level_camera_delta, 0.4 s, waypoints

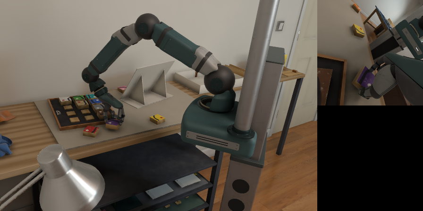R -153 661 1254, -1 99 -13, 98 -1 -20, 33, tips 15 13 124, 15 78 125, 7 44 69. Base. Camera 708, 3 41 91, 100 -8 0

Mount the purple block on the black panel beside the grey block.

R502484500483463529485t500512499i501489499m500500496 B500500500
